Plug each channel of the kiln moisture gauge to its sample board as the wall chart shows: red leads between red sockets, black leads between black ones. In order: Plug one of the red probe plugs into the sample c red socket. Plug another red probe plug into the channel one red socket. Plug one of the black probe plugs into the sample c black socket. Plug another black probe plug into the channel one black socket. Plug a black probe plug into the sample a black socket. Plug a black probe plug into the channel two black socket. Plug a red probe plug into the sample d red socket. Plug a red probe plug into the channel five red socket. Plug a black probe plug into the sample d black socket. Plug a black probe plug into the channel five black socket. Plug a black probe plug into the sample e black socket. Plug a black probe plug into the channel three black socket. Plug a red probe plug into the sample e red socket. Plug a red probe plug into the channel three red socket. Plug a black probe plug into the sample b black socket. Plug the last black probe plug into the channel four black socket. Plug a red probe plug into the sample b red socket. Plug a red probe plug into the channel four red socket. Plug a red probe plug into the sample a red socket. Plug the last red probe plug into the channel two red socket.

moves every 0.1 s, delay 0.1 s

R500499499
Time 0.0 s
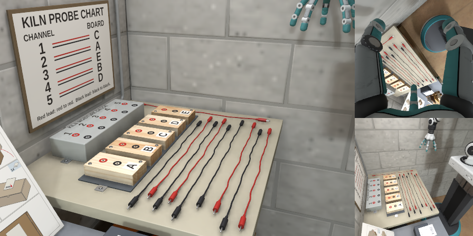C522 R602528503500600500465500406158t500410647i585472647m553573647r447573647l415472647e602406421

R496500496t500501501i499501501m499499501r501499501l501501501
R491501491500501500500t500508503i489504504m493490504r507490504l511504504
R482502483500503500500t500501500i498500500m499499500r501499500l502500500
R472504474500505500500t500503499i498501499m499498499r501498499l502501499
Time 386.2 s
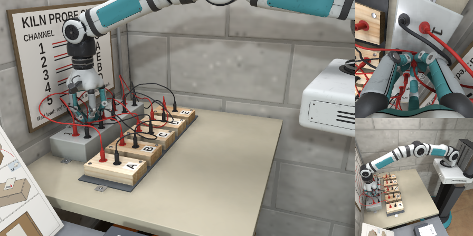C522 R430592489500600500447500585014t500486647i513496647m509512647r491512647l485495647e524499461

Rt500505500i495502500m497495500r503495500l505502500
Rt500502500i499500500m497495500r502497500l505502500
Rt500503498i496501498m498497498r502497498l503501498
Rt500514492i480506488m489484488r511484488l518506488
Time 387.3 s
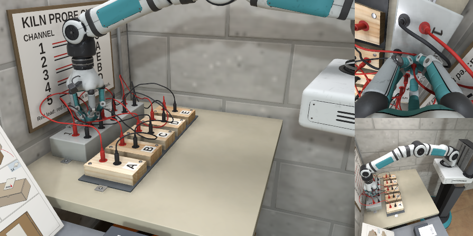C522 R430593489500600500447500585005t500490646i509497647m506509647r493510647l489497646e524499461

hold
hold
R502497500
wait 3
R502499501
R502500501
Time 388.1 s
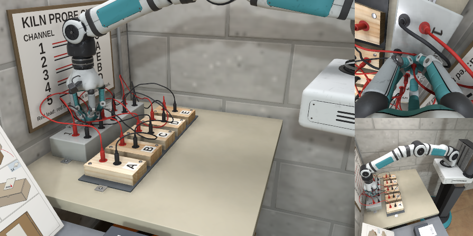C522 R430592489500600500447500585005t500490646i509497647m506509647r493510647l489497646e524499461

R502502500
R502505500
R502507500
R502508500
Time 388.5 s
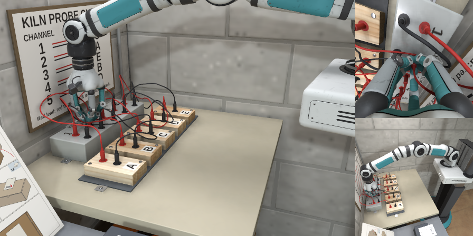C522 R430593489499600500447500585005t500490646i509497647m506509646r493510647l489497646e524499461

R502510500
R502512500
R503513500
R503514500
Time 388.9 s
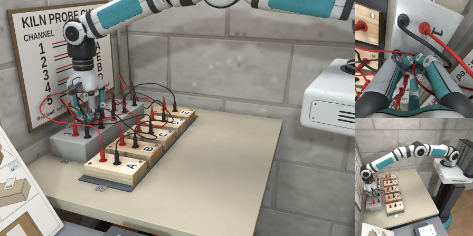C522 R430594489499600500447500585005t500490646i509497647m506509646r493510647l489497646e523501461

R502512501
hold
hold
R502508500t500528479i463512465m478469466r523468466l537511467
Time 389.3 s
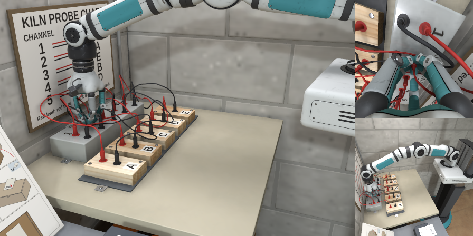C522 R430594489499600500447500585005t500490646i509497647m506508646r493509647l489497646e523501461

R502505500t500519486i473508477m484477478r517477478l527508478
R502502501t500500496i495501493m497496493r504495493l506501493
R502500501t500487500i513495500m507510500r493509500l489496500
R502499500t500485501i515495501m509513501r491512501l486496501
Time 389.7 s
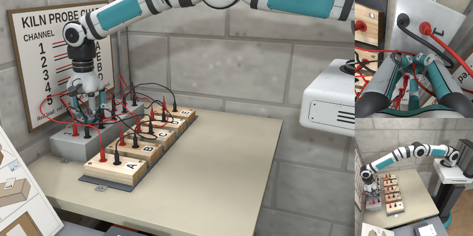C522 R430595489500600500447500585010t500486645i511496645m507510644r492510645l487496644e523501461

R502497500t500486502i516495502m510514502r491513502l485496502
R503494500t500495501i508498501m505506501r496506501l493498501
R503490500i502500500m501501500l499499500
R502481500501500501500r501499500l501500500
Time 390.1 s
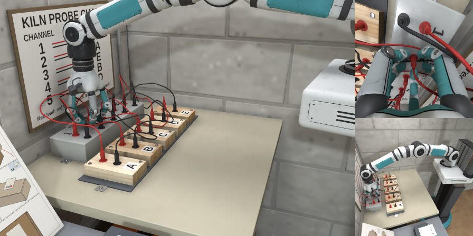C522 R430593489500600500447500585037t500474647i525492647m516521646r485521646l475492646e524500461

R501472500
R502463499501500502500
R502458500501500503500
R502455500501500503500
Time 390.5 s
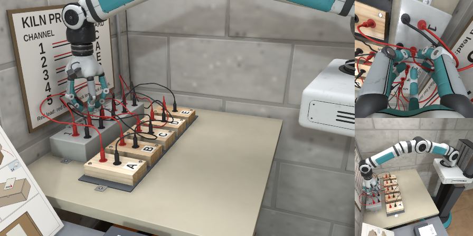C522 R430578489496600502447497585035t500474647i524492646m515520646r485520646l476492646e527488460

R502455500500500503500
R502455500500500503500
R502456501501500503500
R502457500501500503500
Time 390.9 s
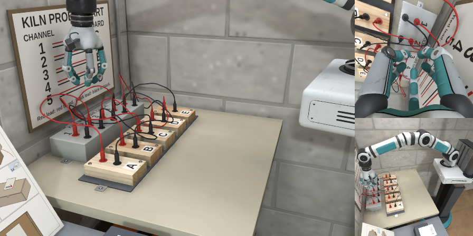C522 R430559489492600503447493585035t500474647i524492646m515520646r485520646l476492646e532477458

R502460500501500503500
R502470500
R502481500500500502500
R501490500
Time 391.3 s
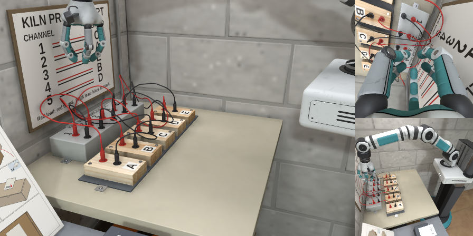C522 R430546489488599504447491584035t500474647i524492646m515520646r485520646l476492646e535471457

R502496501
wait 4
R502499500
R502500500
hold
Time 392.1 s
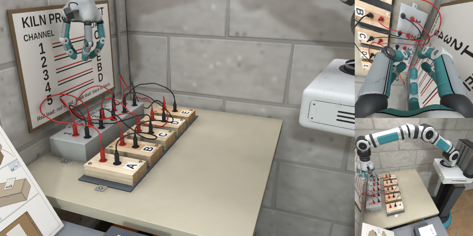C522 R430545489488599503447491584035t500474647i524492646m515520646r485520646l476492646e535471458

hold
hold
R510499498500500499500t500498499i502499500m501502500r498502500l498499500
R520500495500500498500r499502500
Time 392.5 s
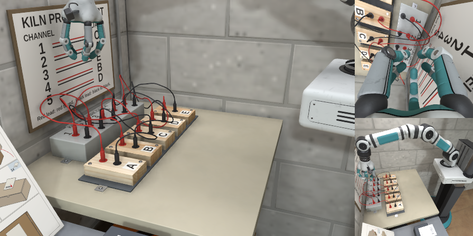C522 R430545489488599503447491584035t500474647i524492646m515520646r485520646l476492646e535471457

R534500491t500495500i505499500m503504500r497504500l495499500
R546501488499500498500t500498500i502500500m501502500r499502500l498500500
R555501486499500498500t500496500i504499500m503504500r497504500l496499500
R559503485499500497500t500499500i502499500m501502500r498502500l498499500
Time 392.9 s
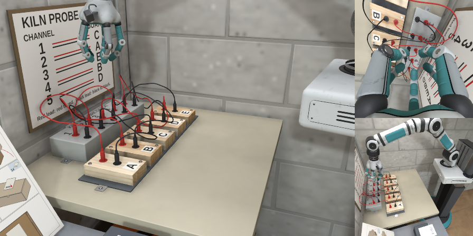C522 R450546483491600503447493585043t500470646i528491646m517524646r483524646l472491646e549454453

R560507484t500495500i505498500m503504500r497504500l495498500
R558512485499500497500t500498500i502499500m501502500r499502500l498499500
R556519485t500495500i504498500m503504500r497504500l496498500
R554526486499500497500t500494500i506498500m504506500r496506500l494498500
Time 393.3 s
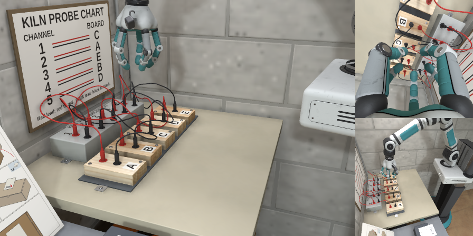C522 R472551477493600502447495585050t500467646i531490646m519527646r481527646l468490646e562444450

R553528486t500491500i509497500m506508500r494508500l491497500
R553526486499500498500t500490500i511497500m507509500r493509500l489497500
R555520485499500498500t500489500i511496500m507509500r493509500l489497500
R557512485499500497500t500491500i509497500m505507500r495507500l491497500
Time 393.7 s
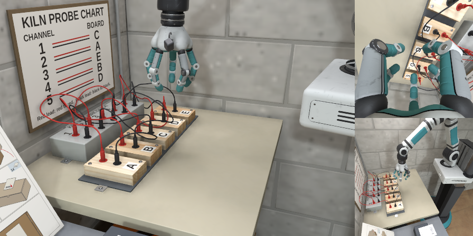C522 R498564470496600501447497585076t500454646i543486647m527537646r473537646l457486646e576437446

R557505486
R553501486499500498500
R541499489r499501500
R526499494500500498500
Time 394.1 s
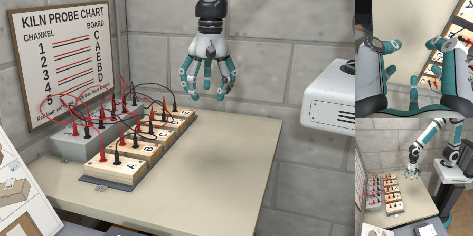C522 R520565463499600500447499585086t500449646i548484646m530541646r470541646l452484646e591432441

R512500498
R504500500
hold
hold
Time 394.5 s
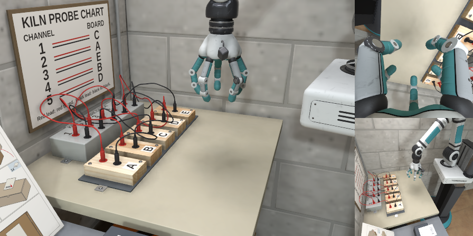C522 R523565463500600500447500585086t500449646i548484646m530541646r470541646l452484646e593432440

hold
hold
R500499501
hold
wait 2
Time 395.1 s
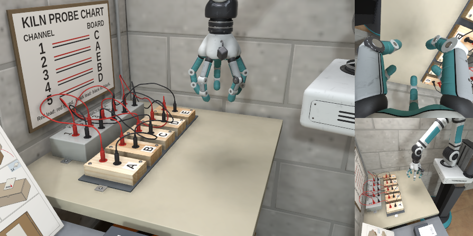C522 R523565463500600500447500585086t500449646i548484646m530541646r470541646l452484646e592432440

hold
hold
hold
hold
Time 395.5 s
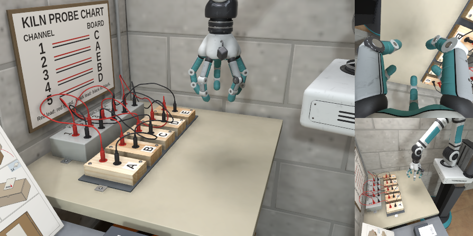C522 R523565463500600500447500585086t500449646i548484646m530541646r470541646l452484646e592432440

hold
hold
hold
hold
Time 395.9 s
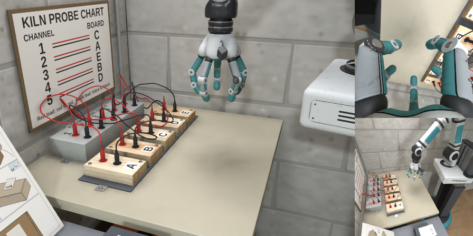C522 R523565463500600500447500585086t500449646i548484646m530541646r470541646l452484646e592432440

done
